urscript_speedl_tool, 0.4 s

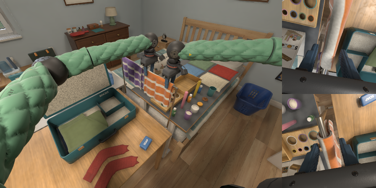R 165 462 572, 0 100 0, -75 0 -67, 42. L 48 464 704, 0 100 1, -75 0 -67, 44. Base. Head -12 42. Camera 1632, -1 69 73, 100 1 0

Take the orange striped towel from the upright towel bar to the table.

speedl(in_tool([-0.001, -0.001, -0.001, 0.00, 0.00, 0.00]), a=5) # right
rq_move(168) # right
speedl(in_tool([0.000, 0.000, -0.001, 0.00, 0.00, 0.00]), a=5) # left
rq_move(169) # left
set_base([0.000, 0.000, 0.000])
set_head([0.00, 0.00])
